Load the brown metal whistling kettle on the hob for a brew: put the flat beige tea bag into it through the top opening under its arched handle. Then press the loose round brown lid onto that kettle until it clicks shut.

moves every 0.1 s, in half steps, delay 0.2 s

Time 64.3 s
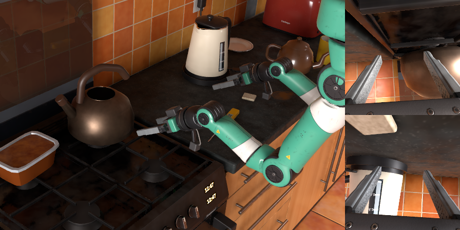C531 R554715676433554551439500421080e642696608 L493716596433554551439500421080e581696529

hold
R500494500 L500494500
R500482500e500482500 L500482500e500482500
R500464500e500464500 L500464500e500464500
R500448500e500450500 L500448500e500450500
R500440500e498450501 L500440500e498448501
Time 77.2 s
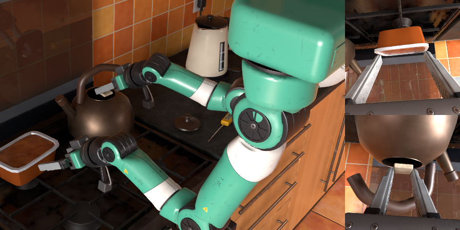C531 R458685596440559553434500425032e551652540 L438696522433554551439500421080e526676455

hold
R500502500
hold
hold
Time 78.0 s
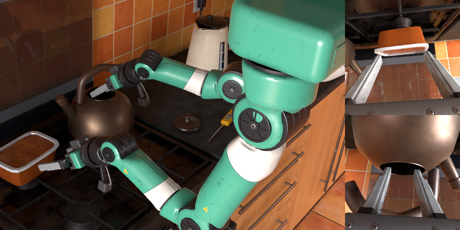C531 R456689598443564551433500425043e547645543 L438696522433554551439500421080e526676455

hold
hold
hold
hold
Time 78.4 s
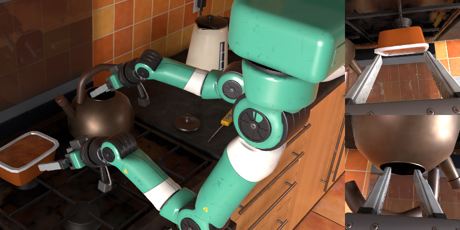C531 R456689598443564551433500425043e547645543 L438696522433554551439500421080e526676455

R509484491505500504500
R519470481510500511500
R542472465516500519500
R561482457519500524500
R587502464517502520500
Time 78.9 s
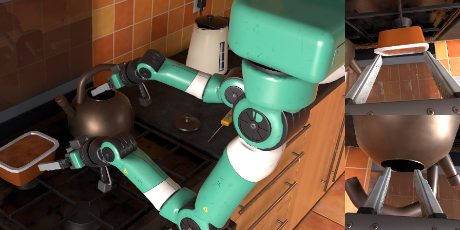C531 R457686596441561553433500425043e550650541 L438696522433554551439500421080e526676455

R602518483514504513500
R608536505507506505500
R608546521500506500500
R608550530496508497500
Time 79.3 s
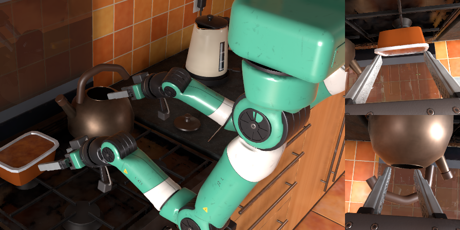C531 R471685590435548559433500426043e567668533 L438697522434554551439500421080e526676455

R609552532495508494500
R608552534494508492500
R606554535494508492503
R603554539491508491500
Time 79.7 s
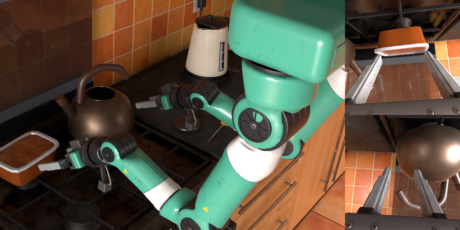C531 R492694594438550561430500429043e583676530 L438696522434554551439500421080e526676455

R603554542491508491500
R600552550490508489500
R594550551490508489500
R578542547491506491500
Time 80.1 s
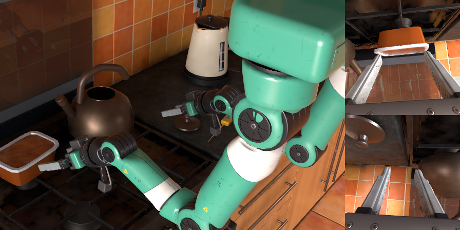C531 R511704601444556561427500432046e594679528 L438696522434554551439500421080e526676455

R560532537493506495500
R536520522
hold
hold
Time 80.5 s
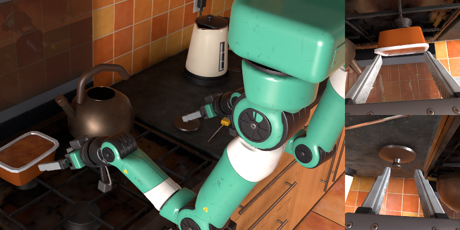C531 R527712610449562559424500435046e598679528 L438696522433554551439500421080e526676455

hold
hold
R489506510500500500497
R480514522500498500495
R474520529
